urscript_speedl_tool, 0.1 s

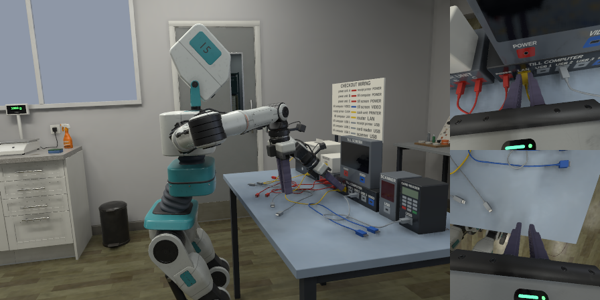R 193 299 1009, 11 99 2, 21 -1 -98, 18. L 496 398 1352, 73 68 12, 16 0 -99, 15. Base. Camera 444, -1 15 99, 100 5 0

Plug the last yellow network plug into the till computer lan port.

speedl(in_tool([0.000, 0.000, 0.000, 0.00, 0.00, 0.00]), a=5) # right
rq_move(219) # right
speedl(in_tool([-0.021, 0.000, -0.023, 0.00, 0.00, 0.00]), a=5) # left
rq_move(255) # left
set_base([0.005, 0.000, 0.00])
